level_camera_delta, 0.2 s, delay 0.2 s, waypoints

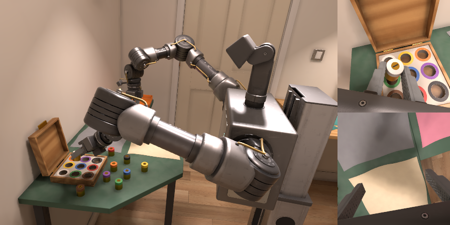R -148 492 1127, 0 100 0, 20 0 98, 110. L -311 532 768, -75 65 12, 39 29 88, 28. Base. Camera 642, 3 40 92, 100 -7 0

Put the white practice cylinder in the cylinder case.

R500500500 L492502499508492502472
